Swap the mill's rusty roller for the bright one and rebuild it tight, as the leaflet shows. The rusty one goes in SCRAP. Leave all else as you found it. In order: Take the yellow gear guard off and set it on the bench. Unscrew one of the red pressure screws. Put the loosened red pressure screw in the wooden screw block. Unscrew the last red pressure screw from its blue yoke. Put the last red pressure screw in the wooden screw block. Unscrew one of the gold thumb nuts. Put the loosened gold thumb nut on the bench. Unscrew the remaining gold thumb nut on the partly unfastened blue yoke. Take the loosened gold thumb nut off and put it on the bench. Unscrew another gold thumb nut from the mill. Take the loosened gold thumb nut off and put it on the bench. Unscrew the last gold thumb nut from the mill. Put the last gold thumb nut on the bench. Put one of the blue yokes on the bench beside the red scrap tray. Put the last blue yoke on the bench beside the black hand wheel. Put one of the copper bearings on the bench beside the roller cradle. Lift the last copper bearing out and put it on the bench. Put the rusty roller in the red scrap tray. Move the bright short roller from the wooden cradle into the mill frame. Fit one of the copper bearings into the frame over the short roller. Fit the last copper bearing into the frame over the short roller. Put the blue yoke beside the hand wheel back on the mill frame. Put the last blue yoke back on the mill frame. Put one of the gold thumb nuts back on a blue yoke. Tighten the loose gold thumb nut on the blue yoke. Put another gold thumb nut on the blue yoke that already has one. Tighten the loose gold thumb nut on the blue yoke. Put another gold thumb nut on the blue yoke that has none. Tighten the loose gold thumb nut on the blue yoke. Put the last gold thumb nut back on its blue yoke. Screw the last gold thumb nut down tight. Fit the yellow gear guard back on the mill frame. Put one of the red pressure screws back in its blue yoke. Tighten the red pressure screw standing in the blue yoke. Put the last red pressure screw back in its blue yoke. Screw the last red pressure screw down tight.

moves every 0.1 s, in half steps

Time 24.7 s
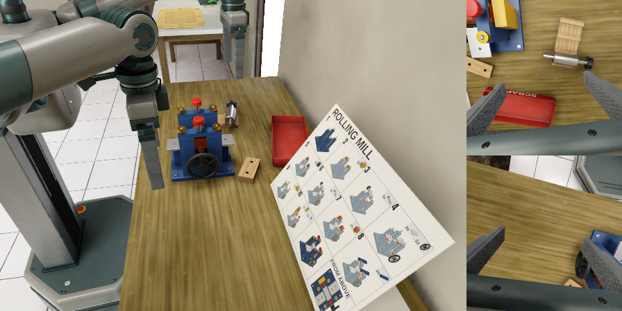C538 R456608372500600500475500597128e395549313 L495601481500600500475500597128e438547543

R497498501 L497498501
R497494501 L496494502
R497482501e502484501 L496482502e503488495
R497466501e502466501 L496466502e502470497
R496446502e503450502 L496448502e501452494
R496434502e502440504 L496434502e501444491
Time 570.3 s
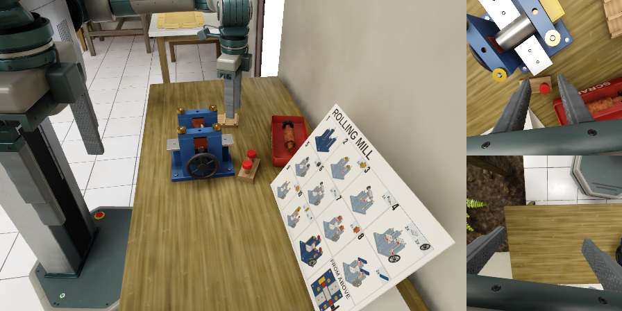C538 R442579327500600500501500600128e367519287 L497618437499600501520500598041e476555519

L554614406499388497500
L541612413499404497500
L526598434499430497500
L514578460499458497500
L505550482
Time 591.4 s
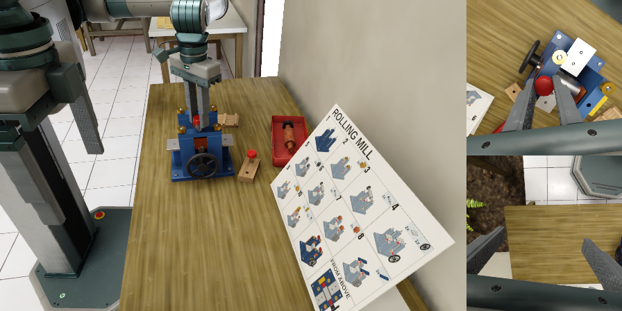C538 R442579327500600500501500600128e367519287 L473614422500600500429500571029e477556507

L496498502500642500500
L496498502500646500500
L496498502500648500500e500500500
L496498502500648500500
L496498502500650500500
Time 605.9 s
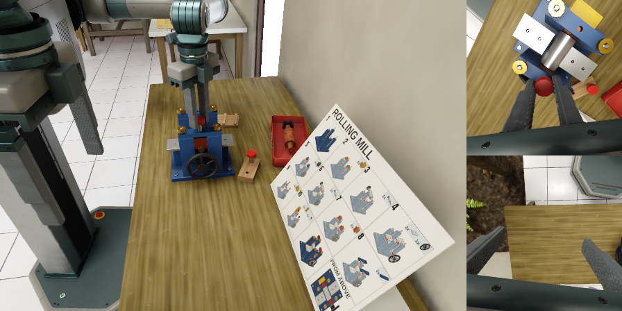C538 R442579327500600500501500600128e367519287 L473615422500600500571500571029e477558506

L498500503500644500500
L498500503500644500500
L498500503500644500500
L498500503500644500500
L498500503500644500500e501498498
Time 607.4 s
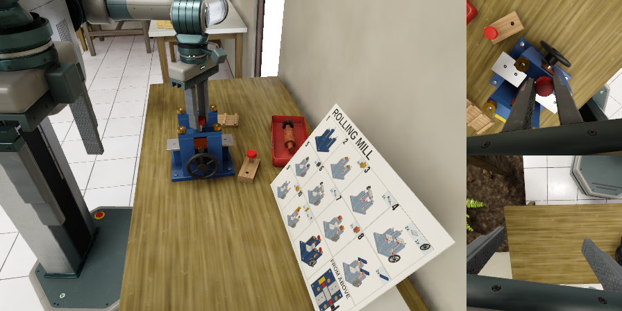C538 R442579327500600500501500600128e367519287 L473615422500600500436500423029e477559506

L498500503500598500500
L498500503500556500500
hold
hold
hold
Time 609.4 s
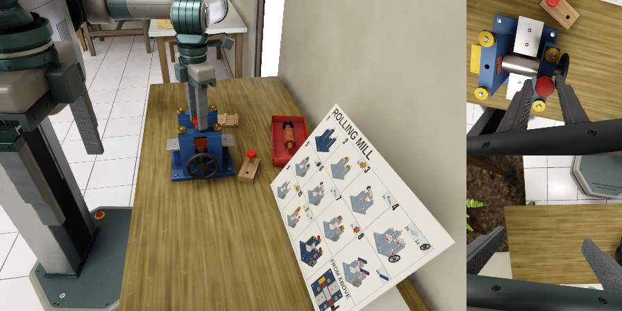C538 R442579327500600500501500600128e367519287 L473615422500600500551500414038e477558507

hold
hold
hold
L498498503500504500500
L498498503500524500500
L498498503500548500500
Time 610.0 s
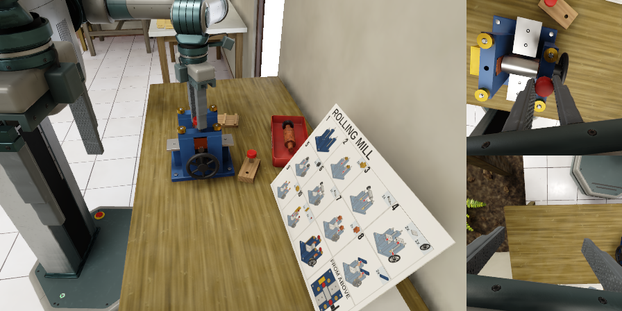C538 R442579327500600500501500600128e367519287 L473615422500600500549500413028e477558507

L498498503500568500500
L498498503500574500500
L498498503500572500500
L498498503500568500500
L498498503500566500500
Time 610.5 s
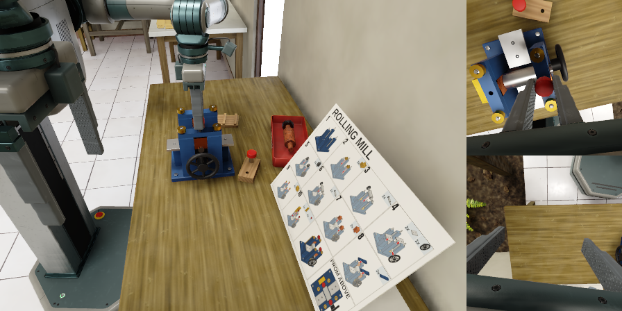C538 R442579327500600500501500600128e367519287 L473615422500600500500500400028e477558506

L498498503500562500500
L498498503500546500500
hold
hold
hold
hold
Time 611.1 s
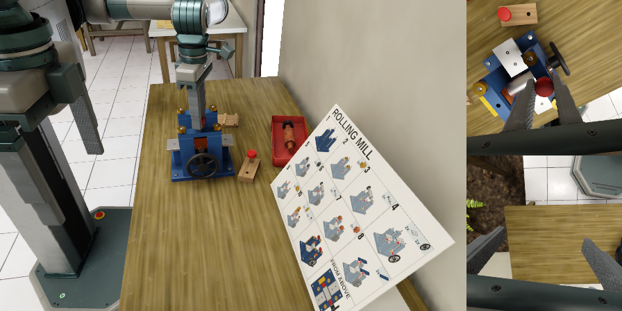C538 R442579327500600500501500600128e367519287 L473615422500600500477500403028e477559506

L496498502500504500512
hold
hold
hold
L496496502
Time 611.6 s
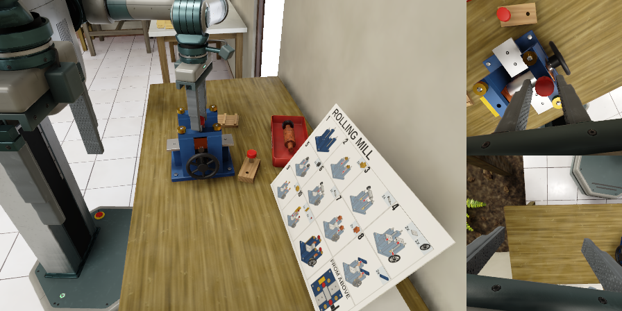C538 R442579327500600500501500600128e367519287 L473615422500600500476500403040e477559506

L498478503
L498456503500498500500
L504430509500486500500e499442506
L511422518500466500500e496416511
L524446530500430500500e495426529
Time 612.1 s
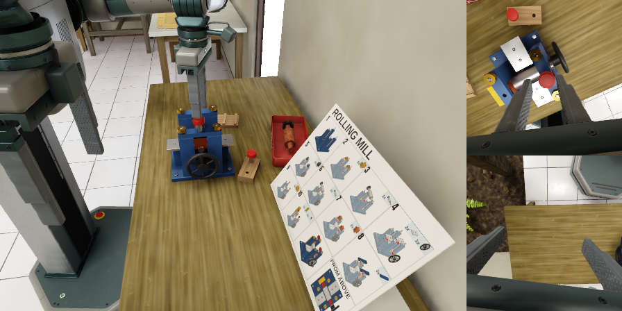C538 R442579327500600500501500600128e367519287 L474604423500600500486500401040e477551507

L535484543500396500500e496460539
L544518548500372500500e497492545
L551536548500362500500
L553548540500358500500
L555552534500358500500
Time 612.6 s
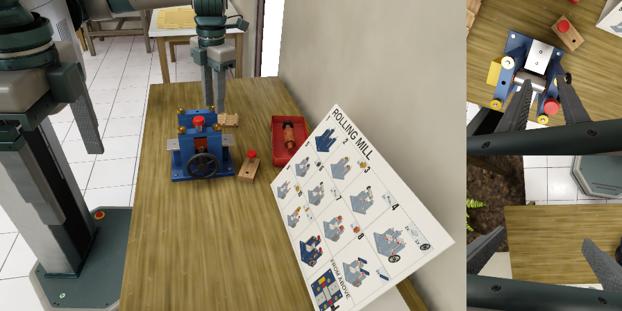C538 R442579327500600500501500600128e367519287 L483608431499600500561500421040e476547516

L556556527501358498500
L559558522501360498500e500526512
L561562514501360498500
L562564508500360500500
L564568500500358500500
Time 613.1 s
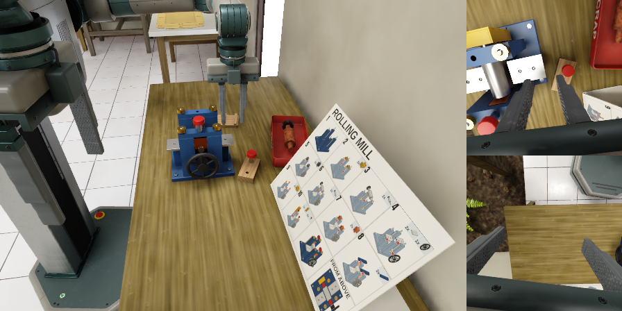C538 R442579327500600500501500600128e367519287 L497622435499600500598501519040e476554518

L565572496500360500500
L564580488501364498500e501548466
L561582486501376498500e502544457
L544576488499406497500
L527564493499442497500
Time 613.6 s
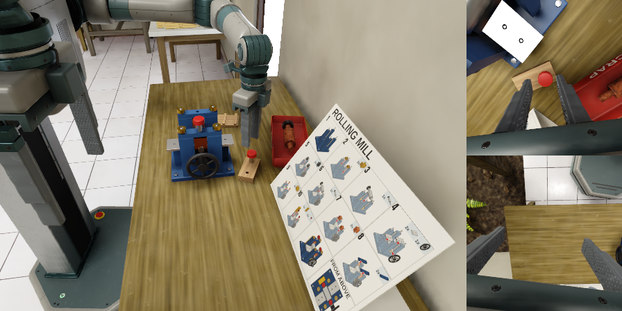C538 R442579327500600500501500600128e367519287 L509638433499600500550500587040e477563512

L511538497499472497500
L503518499
hold
hold
hold
L498516503
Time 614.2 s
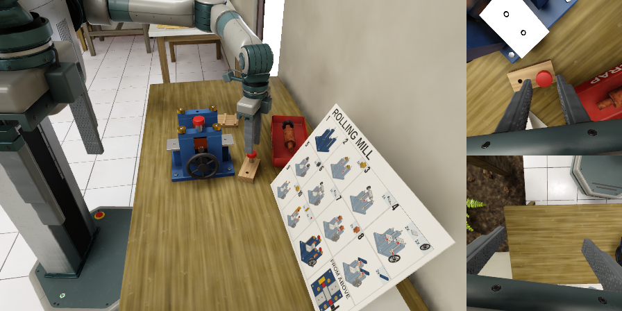C538 R442579327500600500501500600128e367519287 L510642432500600500543500590040e476566510

L498534503
L498548503
L497550501
L497534501
hold
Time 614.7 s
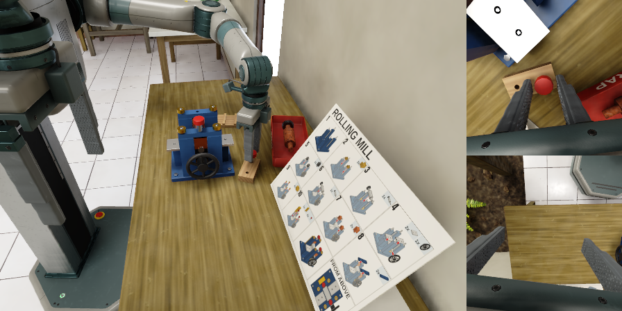C538 R442579327500600500501500600128e367519287 L510650432500600500543500590040e476571510

hold
L498500503
L498500503500500500478
hold
hold
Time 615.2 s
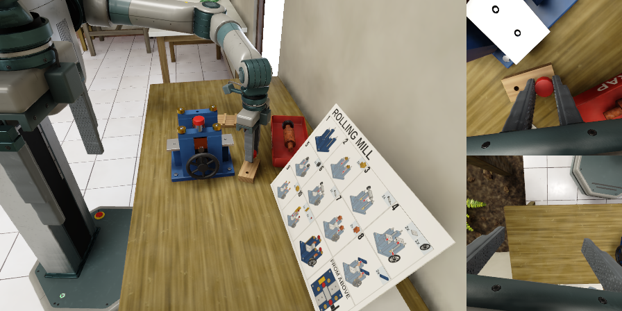C538 R442579327500600500501500600128e367519287 L510651432500600500543500590028e476572510

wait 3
L499490502
L499482502
L497474501
L497472501
L496468502
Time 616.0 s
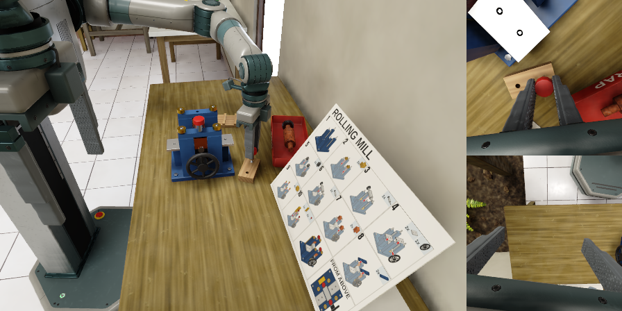C538 R442579327500600500501500600128e367519287 L510647432500600500543500590028e476570510

L498462503
L499452502
L499444502
L496432500500498500500e502458501
L491420499500494500500e502452501
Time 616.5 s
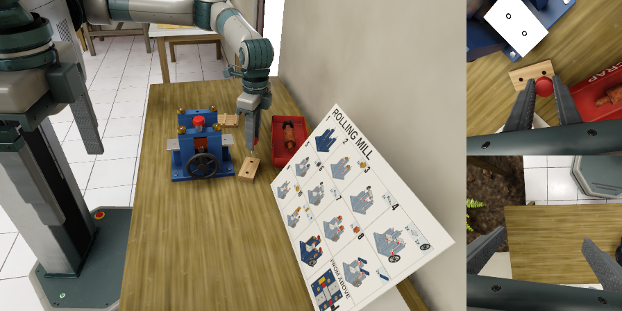C538 R442579327500600500501500600128e367519287 L510637432500600500543500590028e476565511

L474400497500480500500e502440504
L455386495500462500500e500434504
L427380495500438500500
L407384497500418500500
L394402508499404502500
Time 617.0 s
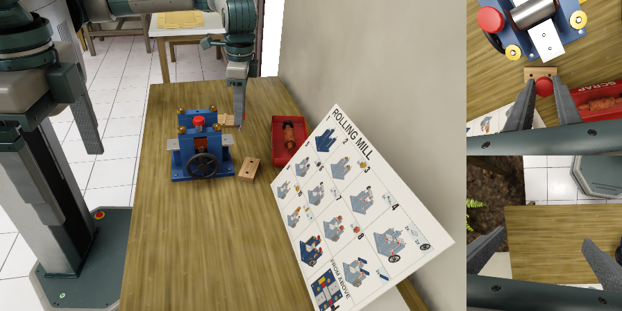C538 R442579327500600500501500600128e367519288 L500617431501600500514500599028e476551513

L391418518499394502500e490424533
L390438536499388502500e480386544
L389452554499380502500e462338550
L393472570501380503500e451336557
L405494581500388504500e453378563
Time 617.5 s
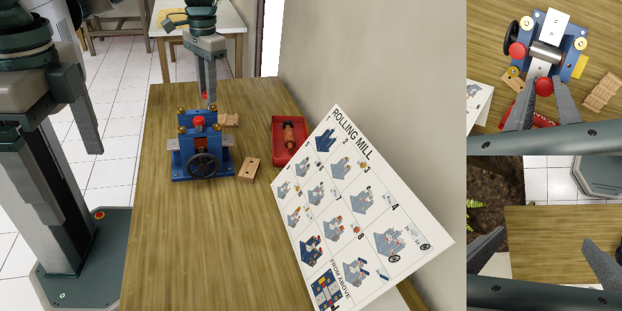C538 R442579327500600500501500600128e367519287 L478604438502600500440501580028e471527522

L426516573500410504500
L454532552498442503500
L480536527499470502500
L492524509
hold
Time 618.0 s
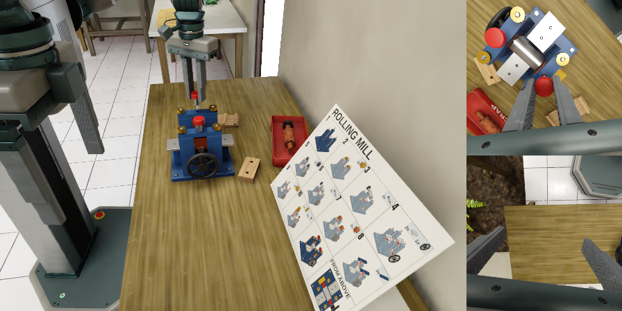C538 R442579327500600500501500600128e367519287 L469609447500600500413500549028e467520530

hold
hold
hold
hold
L501500503
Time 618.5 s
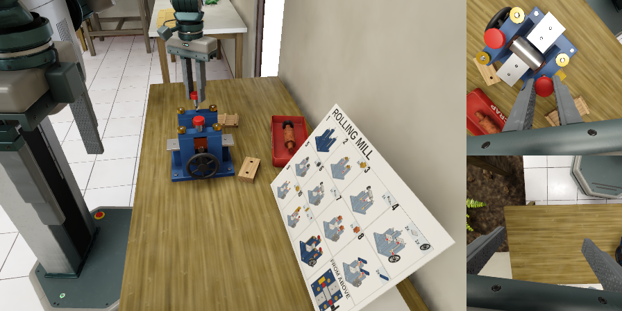C538 R442579327500600500501500600128e367519287 L469610447500600500413500549028e467520530

L501502503
L499506502
L499510502
L496512502
L498514503
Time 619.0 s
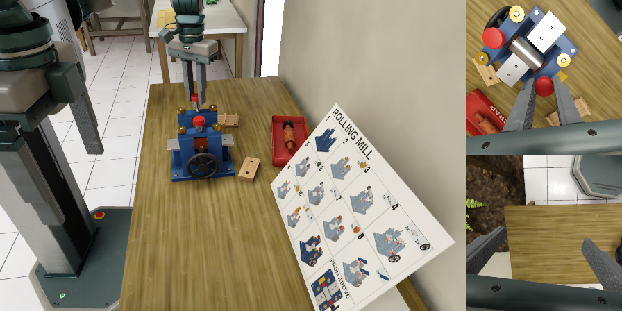C538 R442579327500600500501500600128e367519287 L469611447500600500413500549028e468521530

L496512502
L499512502
L499510502
hold
L498502503
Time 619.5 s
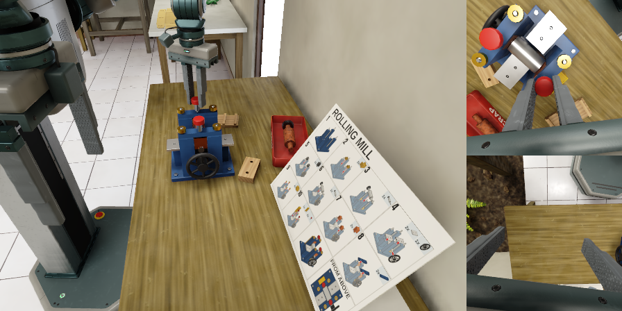C538 R441579327500600500501500600128e367519287 L469614447500600500413500549028e468523529

hold
hold
L499498502
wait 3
L498500503501544498506
L498500503501588498500
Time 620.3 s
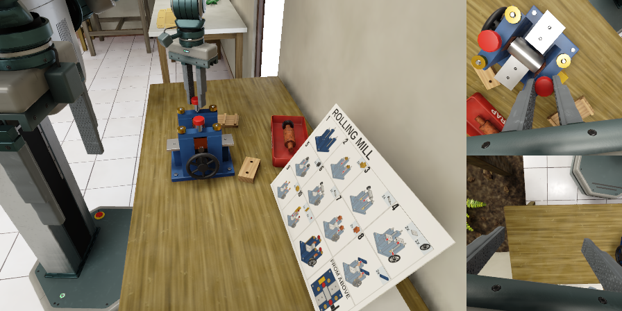C538 R442579327500600500501500600128e367519287 L469614447500600500418500558028e469523529

L498500503500626500500
L498500503500636500500e509530505
L498500503500640500500
L498500503500640500500
L498500503500642500500e507528504
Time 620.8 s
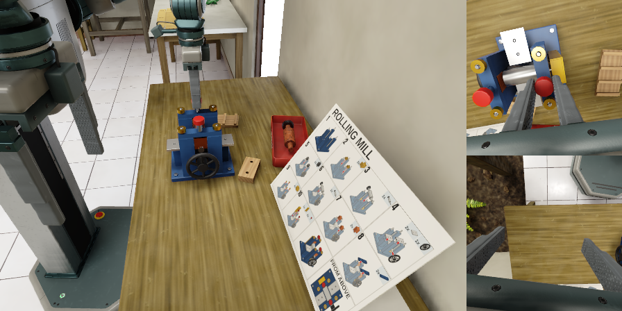C538 R442579327500600500501500600128e367519287 L469614447500600500500500600029e470529531

L498500503500642500500
L498500503500642500500
L498500503500642500500
L498500503500642500500e505526499
L498500503500642500500
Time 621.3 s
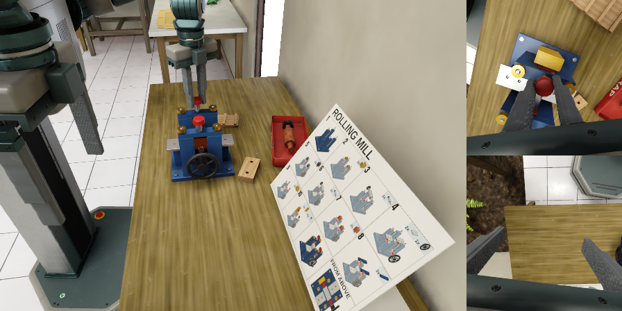C538 R442579327500600500501500600128e367519287 L469614447500600500584500554029e471534532

L498500503500640500500
L498500503500640500500e504522500
L498500503500642500500
L498500503500642500500
L498500503500642500500
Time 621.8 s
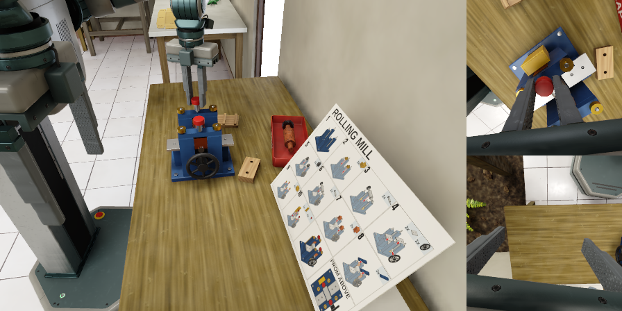C538 R442579327500600500501500600128e367519287 L469614447500600500595500467029e472539532

L498500503500642500500e504520498
L498500503500642500500
L498500503500640500500
L498500503500640500500
L498500503500640500500e503518499
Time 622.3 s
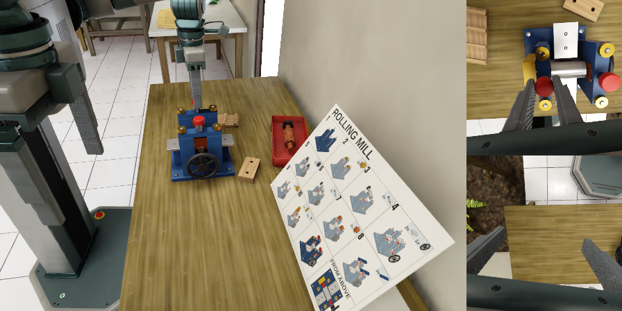C538 R442579327500600500501500600128e367519287 L469614447500600500515500401029e473543532

L498500503500642500500
L498500503500642500500
L498500503500642500500e502512497
L498500503500642500500
L498500503500642500500
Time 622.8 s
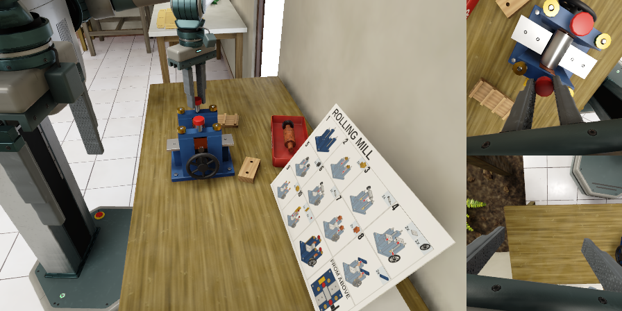C538 R442579327500600500501500600128e367519287 L469614447500600500431500427029e473546532

L498500503500634500500
L498500503500598500500
hold
hold
hold
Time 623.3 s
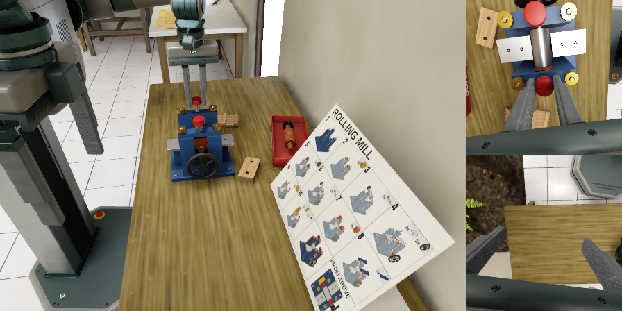C538 R442579327500600500501500600128e367519287 L469614447500600500402500482029e473548532

hold
hold
L498500503500454500510
L498500503500408500509e499488497
L498498503500370500500
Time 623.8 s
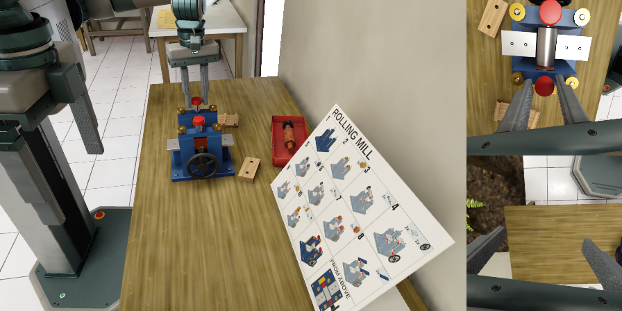C538 R442579327500600500501500600128e367519287 L469614448500600500411500455038e473548532

L499496502500358500500
L497498501500356500500e498482499
L497498501500354500500
L499498502501354498500
L497498501501354498500
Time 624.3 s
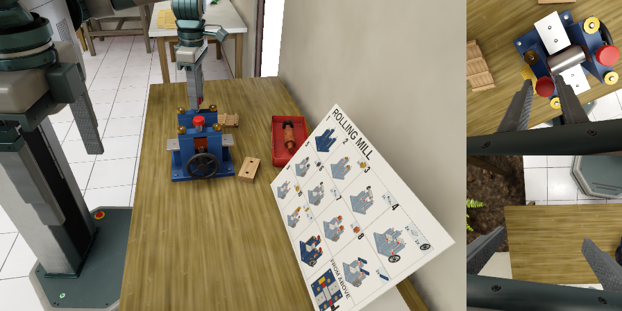C538 R442579327500600500501500600128e367519287 L469614448500600500482500402038e473544532

L497498501500354500500e499484495
L497498501500354500500
L498498503500354500500
L498498503500354500500e497478498
L498498503500354500500
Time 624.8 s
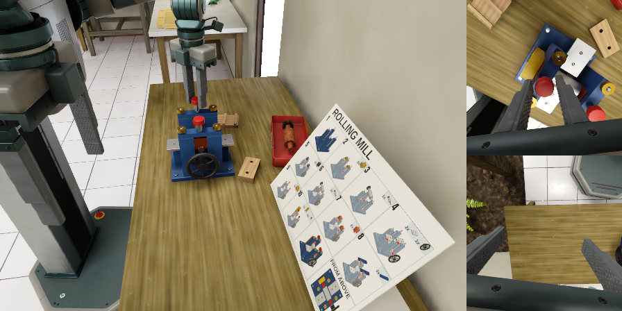C538 R442579327500600500501500600128e367519287 L469614447500600500581500442038e472541532

L499498502500354500500
L497498501500356500500
L497498501500356500500e497478494
L496500502500356500500
L499498502500354500500
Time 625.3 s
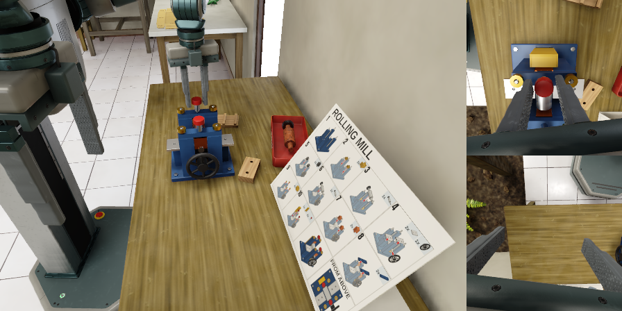C538 R442579327500600500501500600128e367519287 L469614447500600500592500539038e472536532

L499498502500354500500
L499498502500354500500e496476495
L499498502500354500500
L498498503500354500500
L496498502500354500500e495476493
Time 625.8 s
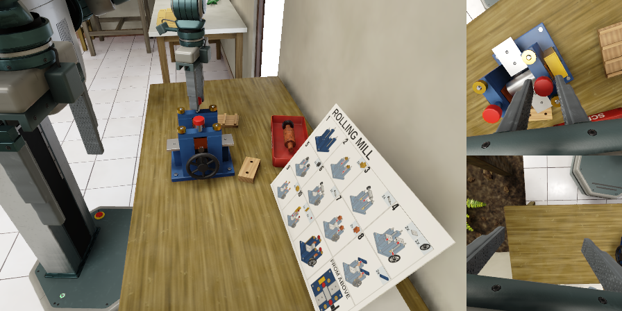C538 R442579327500600500501500600128e367519287 L469614447500600500513500599038e471531531

L496498502500354500500
L497498501500354500500e493468492
L497498501500360500500
L499498502500384500500
L498498503500414500500
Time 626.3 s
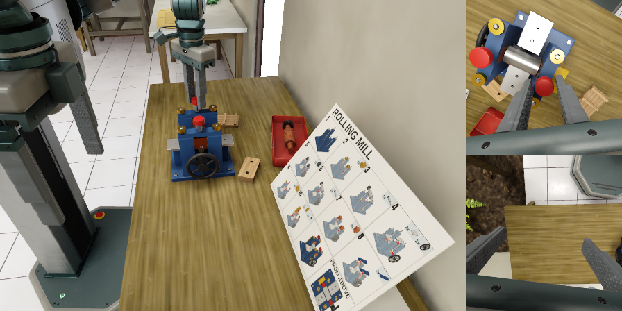C538 R442579327500600500501500600128e367519287 L469614447500600500427499568038e469525530

L498500503500450500500
hold
hold
L499498502498500499487
hold
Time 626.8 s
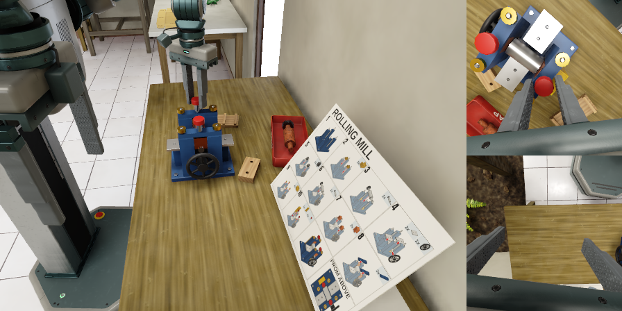C538 R442579327500600500501500600128e367519287 L469614447500600500417500556029e469524529

hold
hold
L499498502501508498500
L497498501501546498495
L497498501500590500500
L496498502500626500500e506524506
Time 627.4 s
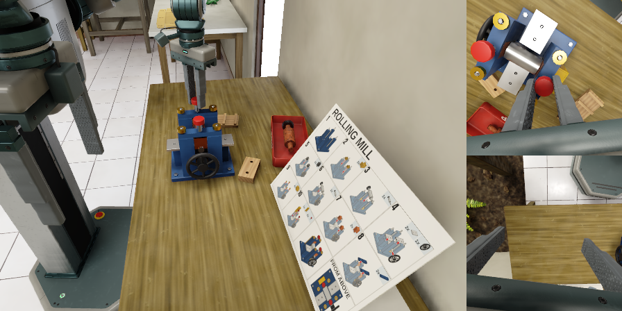C538 R442579327500600500501500600128e367519287 L469614447500600501425500566029e469526530

L496498502500642500500
L496498502500646500500
L496498502500648500500e508530507
L496498502499648502500
L496498502499648502500
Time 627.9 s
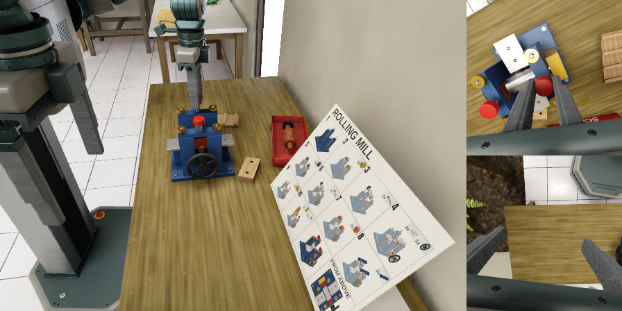C538 R442579327500600500501500600128e367519287 L469614447500600500514500599029e471531531

L498498503500648500500e505526503
L498498503500648500500
L497498505500648500500
L497498505500648500500
L497498505500648500500e504522500
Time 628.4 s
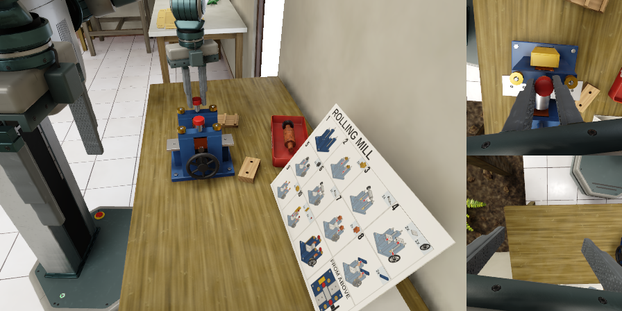C538 R442579327500600500501500600128e367519287 L469614447500600500596500527029e472537532

L497498505500648500500
L498498503500648500500
L500498504500648500500
L500498504500648500500e503518499
L500498504500648500500
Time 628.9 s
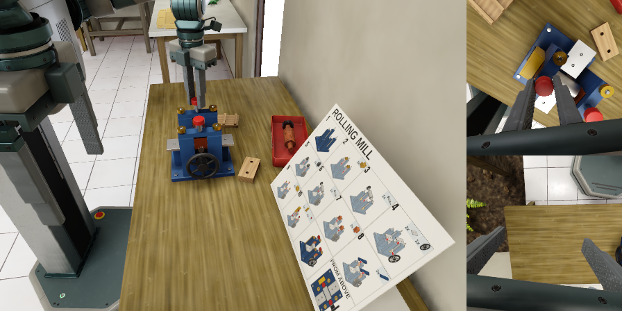C538 R442579327500600500501500600128e367519287 L469614447500600500579500438029e472541532

L500498504500648500500
L500498504501648498500
L500498504501648498500
L500498504501648498500e503516495
L500498504500648500500
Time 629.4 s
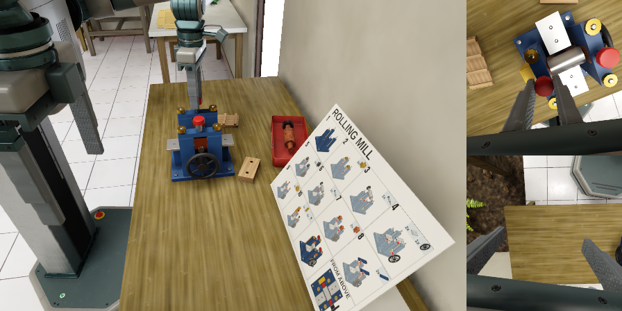C538 R442579327500600500501500600128e367519287 L469614447500600500476500403029e473545532

L501498503500648500500
L501498503500648500500e502512497
L501498503501640498500
L499498502500602500500
hold
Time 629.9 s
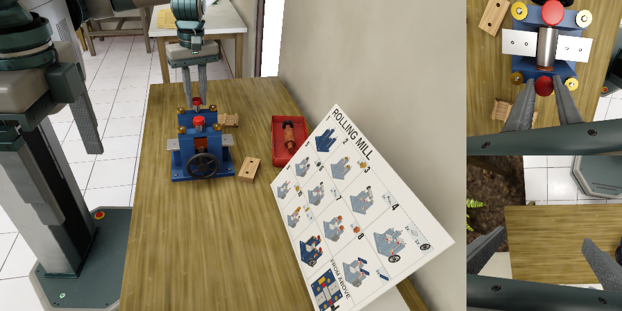C538 R442579327500600500501500600128e367519287 L469614447500600500408500460029e473548532

hold
hold
hold
hold
L499498502498456499510
